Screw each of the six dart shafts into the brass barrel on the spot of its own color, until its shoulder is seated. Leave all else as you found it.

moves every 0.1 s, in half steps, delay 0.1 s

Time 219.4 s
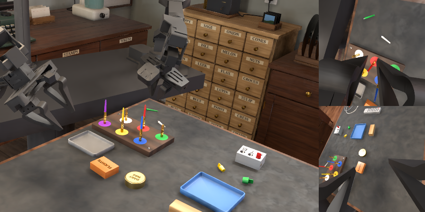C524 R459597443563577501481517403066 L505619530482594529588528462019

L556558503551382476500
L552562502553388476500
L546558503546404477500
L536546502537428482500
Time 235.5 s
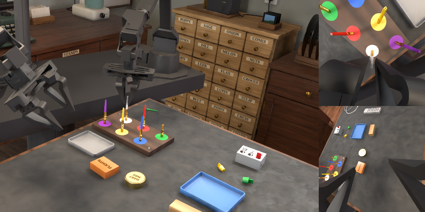C524 R459597443563577501481517403066 L484626533505600501400505508014

L504480490488372502500
L502480490488360502500
L500480490488358502500
L500480490488358502500
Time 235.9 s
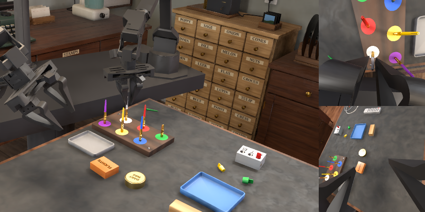C524 R459597443563577501481517403066 L485626533505600501420505440013

L500480490488358502500
L500480490488358502500
L502480490488360502500
L502480490488360502500
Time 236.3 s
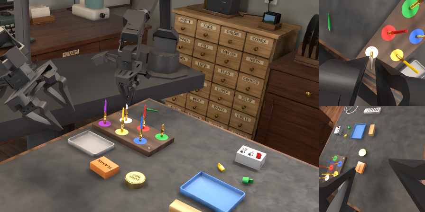C524 R459597443563577501481517403066 L485626533505600500493501400013

L502480490488358502500
L502480490488358502500
L499480492488358502500
L499480492488358502500
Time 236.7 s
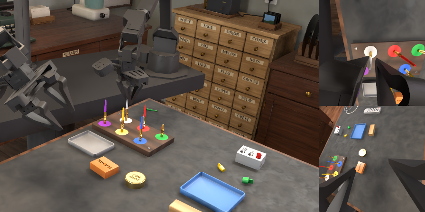C524 R459597443563578501481517403066 L485626533505600500570497429013

L500480490488358502500
L500480490488358502500
L500480490488358502500
L500478490488358502500
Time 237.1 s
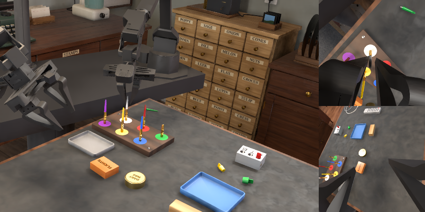C524 R459597443563577501481517403066 L485626533505600500600495507013

L500480490488358502500
L500480490488358502500
L500480490488358502500
L500480490488358502500
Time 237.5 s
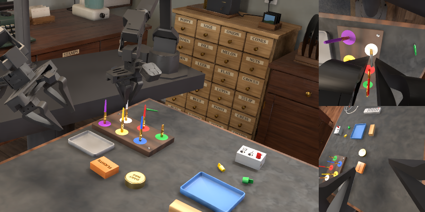C524 R459597443563577501481517403066 L485626533505600500560496580013

L500480490488358502500
L499480492488358502500
L497480491488358502500
L497480491488358502500
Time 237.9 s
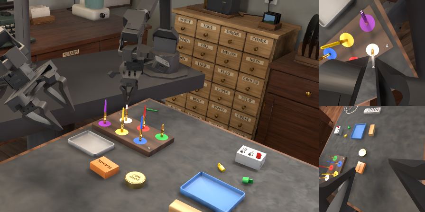C524 R459597443563577501481517403066 L485626533505600500480501598013

L497480491488360502500
L499480492488368502500
L499480492489406502500
hold
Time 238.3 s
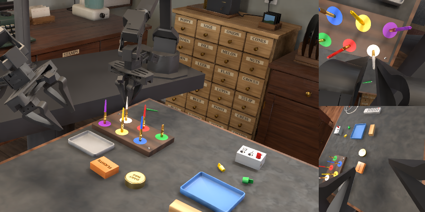C524 R459597443563577501481517403066 L485626533505600500415504552013

L499480492494484501500
hold
hold
L497476495493500505500
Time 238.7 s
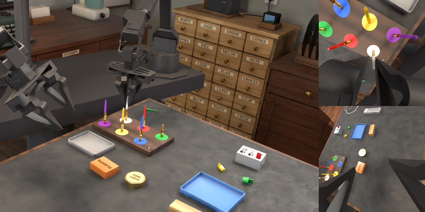C524 R459597443563577501481517403066 L485626533505600500409505540013

L494474499491500507500
hold
L496470497491506507487
L499468496493546505500
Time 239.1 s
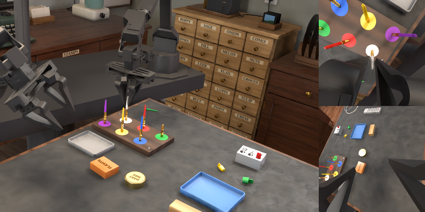C524 R459597443563577501481517403066 L484626533504600500409503540012

L499470494496592501500
L499472494496628499500
L499476494498640500500
L499478492498642500500
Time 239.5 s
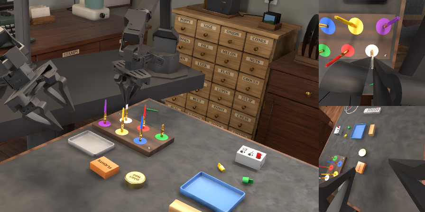C524 R459597443563578501481517403066 L485626533503600500442502582004

L497478493498642500500
L497478493498642500500
L497478493500642500500
L499478494500642498500
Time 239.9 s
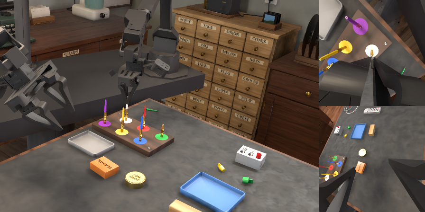C524 R459597443563578501481517403066 L485626533503600499524500597004

L499478494500642498500
L499478496500642498500
L501478496500642498500
L501478496500642498500
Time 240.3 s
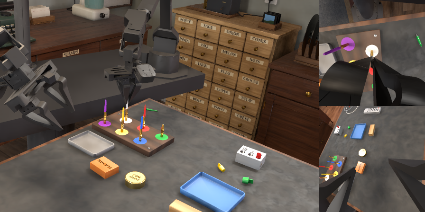C524 R459597443563577501481517403066 L484626533503600499589498546004

L501480496500640498500
L501480496500640498500
L501480496500640498500
L503480496500642498500
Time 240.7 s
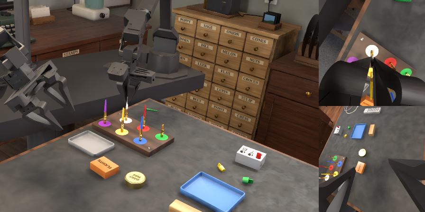C524 R459597443563577501481517403066 L484626533503600499593497464004

L503480496500642498500
L503480496500642498500
L503480496500642498500
L505480497500642498500
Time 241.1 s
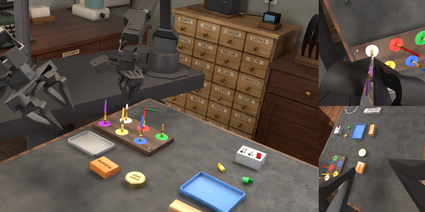C524 R459597443563577501481517403066 L484626533503600499533498406004

L505480495500640498500
L505480495500640498500
L505480495500640498500
L505480495500640498500
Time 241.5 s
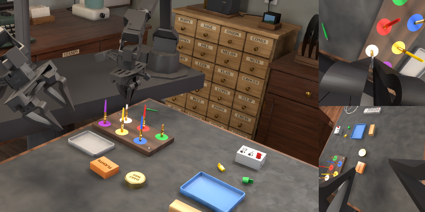C524 R459597443563577501481517403066 L484626533503600500451501413004

L503480494498642498500
L503480494498642500500
L503480494498634500500
L501478494498594500500
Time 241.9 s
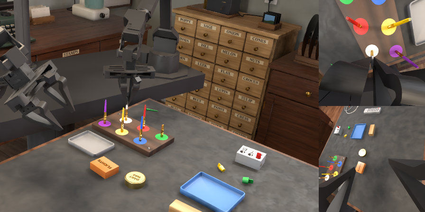C524 R459597443563578501481517403066 L484626533503600500402503480004

L501478494496540501510
L501478494494468501509
L501478494493410503500
L501480494491372503500
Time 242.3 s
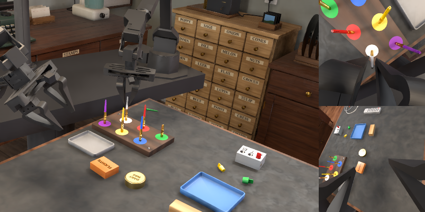C524 R459597443563577501481517403066 L484626533503600500401503488013

L499480494491360503500
L499480494491358503500
L499480492491358503500
L499480492491358503500
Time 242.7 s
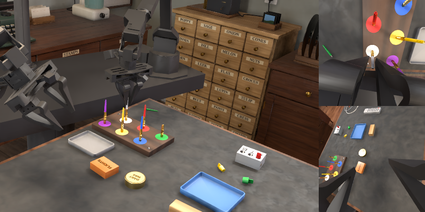C524 R459597443563578501481517403066 L484626533503600500435502424013

L501480492491358503500
L501480492491358503500
L501480492491358503500
L501480492491358503500
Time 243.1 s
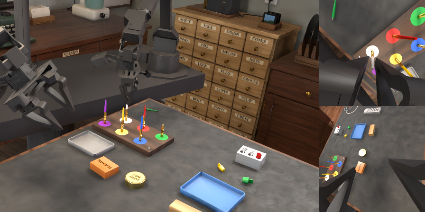C524 R459597443563577501481517403066 L484626533503600500514500401013

L501480492491358503500
L499480492491358503500
L499480492491358503500
L499480492491358503500
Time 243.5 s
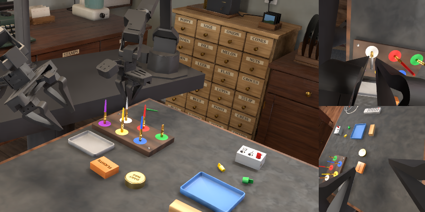C524 R459597443563577501481517403066 L484626533503600500584497446013

L499480492491358503500
L499480492491358503500
L497480491491358503500
L497480491491358503500
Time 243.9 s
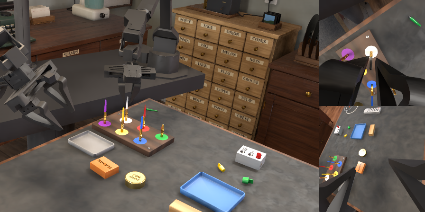C524 R459597443563578501481517403066 L484626534503600500596497528013

L497480491491358503500
L498480489489358502500
L498480489489360502500
L498480489489358502500
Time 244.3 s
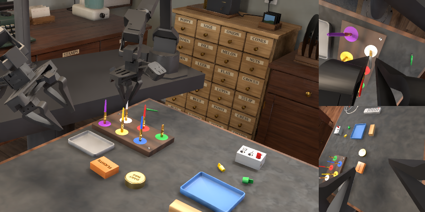C524 R459597443563577501481517403066 L485626534503600500542498591013

L498478489489358504500
L497480491489358504500
L497480491489360504500
L497480493491358505500
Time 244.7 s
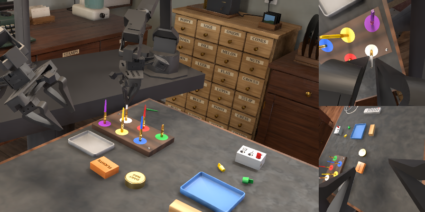C524 R459597443563577501481517403066 L484626533503600500459501591013

L499480494491366503500
L499480494493406503500
L499480494494452501500
hold
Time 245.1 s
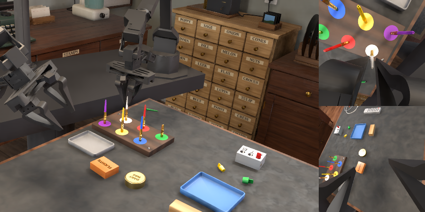C524 R459597443563578501481517403066 L484626533503600500410503544013

hold
L499480494496546501487
L499480496498594500500
L499480496498630500500
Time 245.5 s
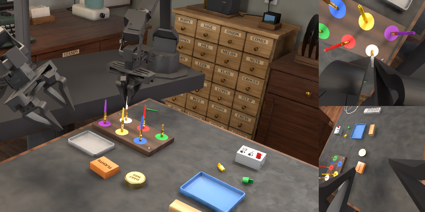C524 R459597443563577501481517403066 L484626533503600500415503552004

L499480496498638500500
L499480496498640500500
L499480496500642500500
L499480496500642500500
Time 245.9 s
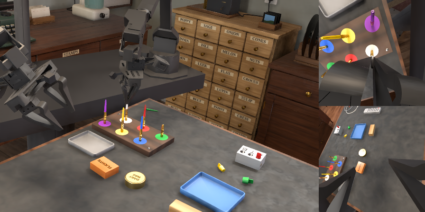C524 R459597443563578501481517403066 L485626533503600499481501598004

L499480496500642500500
L496480497500640500500
L498480498500640500500
L498480498500642498500
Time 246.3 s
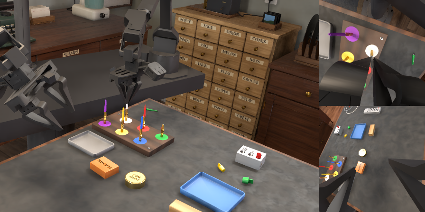C524 R459597443563577501481517403066 L485626533503600499561499579004

L498480498500642498500
L498480498500642498500
L500482498500642498500
L500480498500642498500
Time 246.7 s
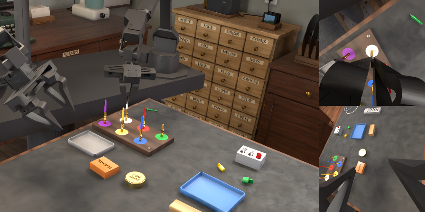C524 R459597443563577501481517403066 L484626533503600499600497506004

L501480496500642498500
L501480496500642498500
L503480496500640498500
L503478496500640498500
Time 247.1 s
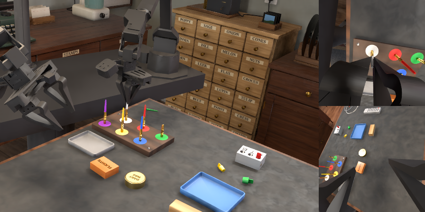C524 R459597443563577501481517403066 L484626533503600499570498428004

L503478496500640498500
L503478496500642498500
L503480496500642498500
L503480496500640498500
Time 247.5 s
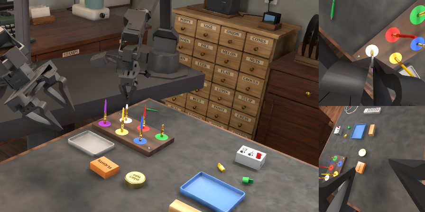C524 R459597443563577501481517403066 L484626533503600499492500400004

L503480494500640498500
L503480494500640498500
L503480494498642498500
L501480492498642500500
